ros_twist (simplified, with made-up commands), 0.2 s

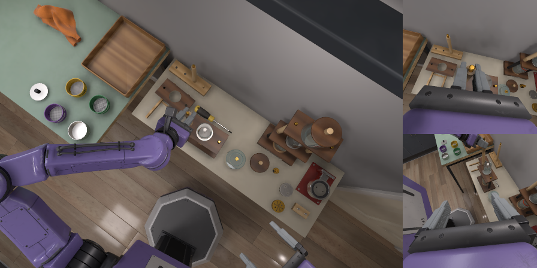R 329 -124 1214, 23 70 -67, 94 -33 -2, 94. L 558 199 1074, 75 -7 -65, -9 -100 0, 18. Base. Camera 428 89 1794, 13 6 -99, 45 -89 0

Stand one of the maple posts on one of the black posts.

right_twist: {linear: {x: 0.000, y: 0.000, z: 0.000}, angular: {x: 0.00, y: 0.00, z: 0.00}}
right_gripper: {position: 0.094}
left_twist: {linear: {x: 0.001, y: -0.001, z: -0.024}, angular: {x: 0.00, y: 0.00, z: 0.00}}
left_gripper: {position: 0.000}
cmd_vel: {linear: {x: 0.000, y: 0.000}, angular: {z: 0.00}}
